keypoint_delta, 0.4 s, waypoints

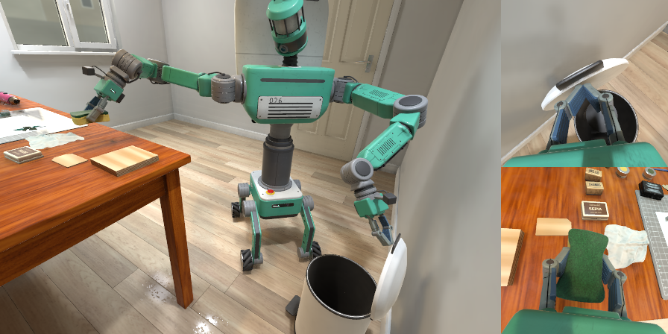R -524 210 743, -47 70 -53, -75 0 66, 44. L 414 471 487, 33 71 -62, -88 0 -47, 0. Base. Camera 1059, 2 45 89, 100 -4 0

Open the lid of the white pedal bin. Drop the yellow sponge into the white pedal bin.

R500500500497500503503500497 L525496477497499497504500501 B500500500
